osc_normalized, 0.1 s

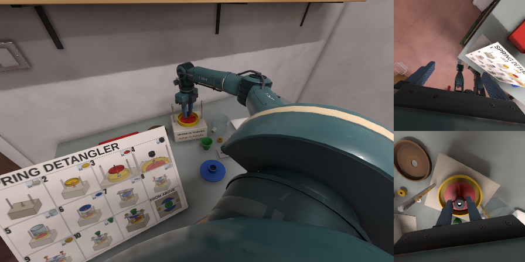R 508 -521 121, 0 0 -100, 2 -100 0, 31. L 464 230 390, 0 0 -100, 0 -100 0, 110. Base. Head -51 41. Camera 82 -65 550, 47 -58 -66, -78 -63 0

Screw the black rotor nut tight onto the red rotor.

[0.000, 0.000, 0.000, -0.002, 0.001, 0.331, 0.43, 0.000, 0.000, 0.000, 0.000, 0.000, 0.000, -1.00, 0.000, 0.000, 0.000, 0.000, 0.000]
